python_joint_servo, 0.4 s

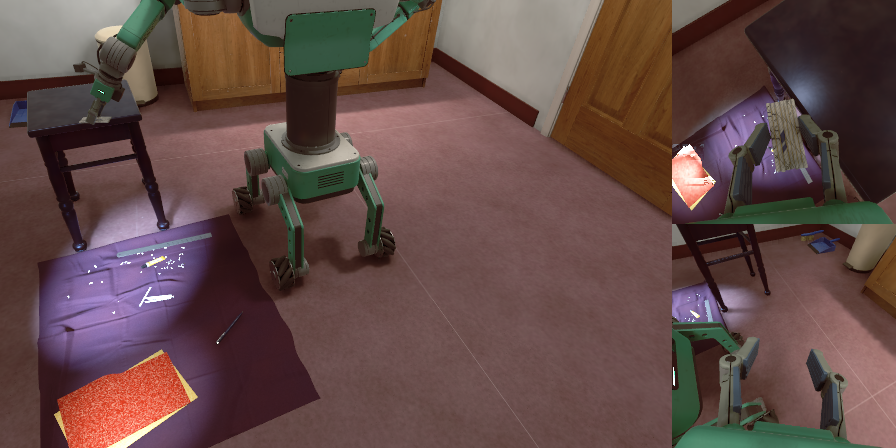R joints 75 51 48 127 147 -27 108, 344 -134 451, 40 71 -58, 79 -59 -18, 60. L joints 85 -3 -54 136 -24 64 -86, 205 621 495, 20 49 -85, 93 -37 0, 37. Torso joints 12. Base. Camera -1211 550 1125, 68 -37 -63, -44 -89 5
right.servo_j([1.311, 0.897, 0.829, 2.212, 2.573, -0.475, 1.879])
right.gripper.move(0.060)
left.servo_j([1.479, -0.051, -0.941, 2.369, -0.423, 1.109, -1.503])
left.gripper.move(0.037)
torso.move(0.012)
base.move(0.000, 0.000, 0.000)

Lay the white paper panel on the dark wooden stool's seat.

right.servo_j([1.312, 0.897, 0.829, 2.212, 2.574, -0.475, 1.879])
left.servo_j([1.568, -0.210, -1.032, 2.378, -0.527, 1.158, -1.595])
left.gripper.move(0.035)
